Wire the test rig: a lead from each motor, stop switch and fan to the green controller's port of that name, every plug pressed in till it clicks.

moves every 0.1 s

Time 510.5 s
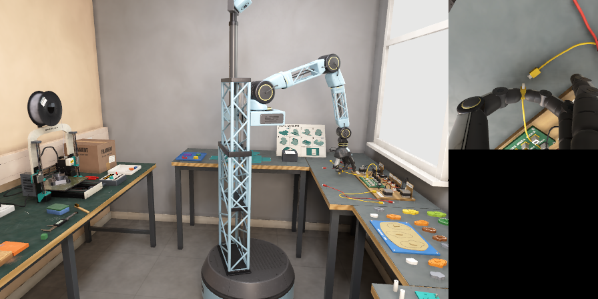C512 R702653759504600504583494556004t500485657i530600675m500512659r470598675e664473751

R477496486502485495500
R471495479503476494500
R471497476503469494500
R474503473501466498500
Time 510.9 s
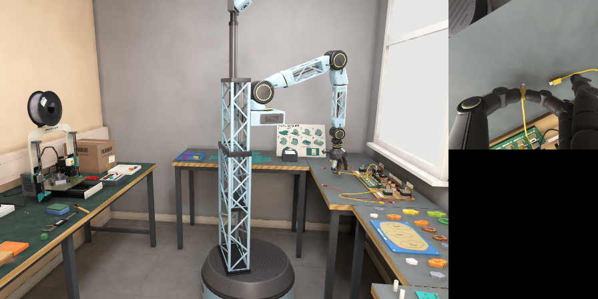C512 R690651751510599510555486583004t500485657i530600675m500512659r470595676e668468732

R478509472500468502500
R485518479500478503500
R493523487500489502500t500505497m500492496r500499500
R498517495t500502499m500497499r500499500
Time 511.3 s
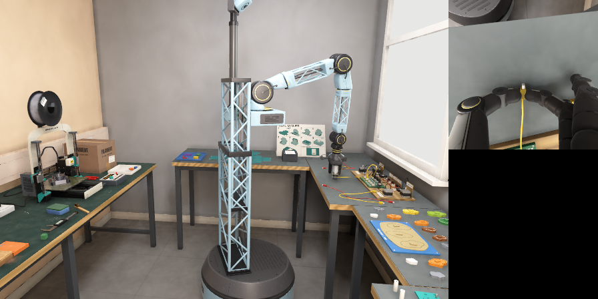C512 R685659743504599512529487595005t500485657i530600675m500513659r470595676e672474720

R499506499499499501500t500499500m500500501r500501500
Rm500501500
Rt500499500
Rt500499500m500500499r500499500
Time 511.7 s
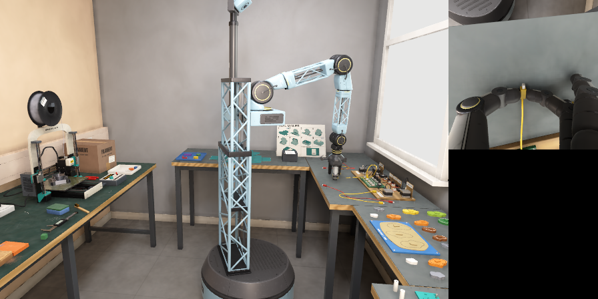C512 R685659743504599512529487595008t500483657i530600675m500515660r470596676e672475720

Rt500496500m500502499
Rt500492501i500508495m500507500r500506497
Rt500489501i500514491m500511500r500513493
Rt500486502i500515490m500512500r500523486
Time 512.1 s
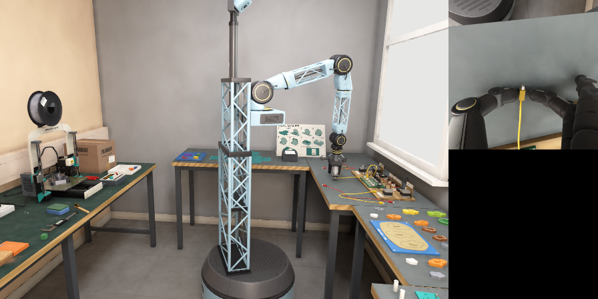C512 R685659743504599512529488595023t500476657i530610669m500523660r470605671e672475720

Rt500483501i500514490m500511500
Rt500484502i500511491r500513490
Rt500487502i500508493
Rr500505496
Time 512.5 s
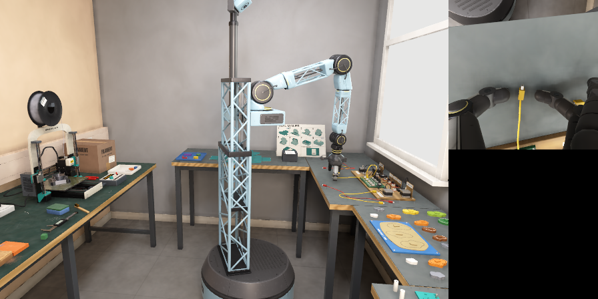C512 R685659743503599511529488595045t500463656i530623659m500531660r470620661e672475721

Ri500503498r500505496
hold
Rt500497503
Rt500498503
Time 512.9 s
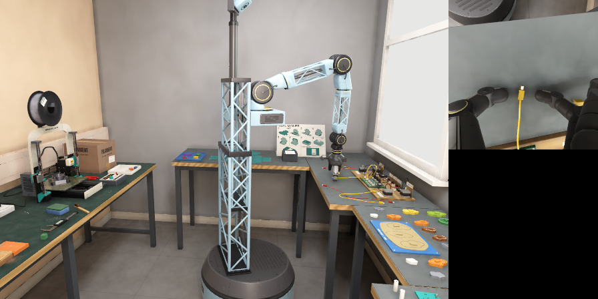C512 R685659743503599511529489595046t500462657i530625657m500531660r470623659e672475722

Rt500499503r500502498
Rt500500503
Rt500500503
Rt500501503
Rr500503497
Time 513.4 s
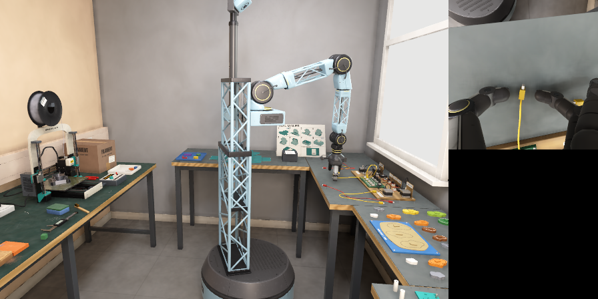C512 R685659742503599510529489595044t500464658i530625657m500531660r470623659e672475722

Rt500501502
Rt500501502
hold
Rt500502501
hold
hold
hold
Rt500501501
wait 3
Rt500501500
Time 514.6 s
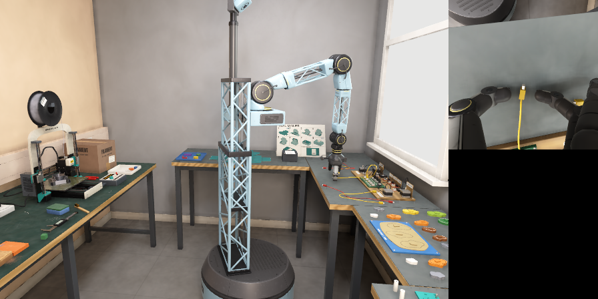C512 R685659742503599510529489595042t500466658i530625657m500531660r470622659e672475722

R500498502
R500492501
R500483500
R500477500
